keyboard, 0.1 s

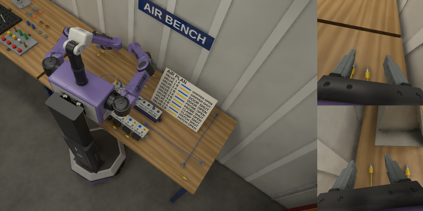R 122 1539 1163, 70 64 -30, -39 0 -92, 64. L -295 1552 1375, -67 58 46, 57 1 82, 64. Base. Camera 1657, 9 87 48, 99 -11 0

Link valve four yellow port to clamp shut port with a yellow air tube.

R> d1 f12 w1 L> d2 f11 q2
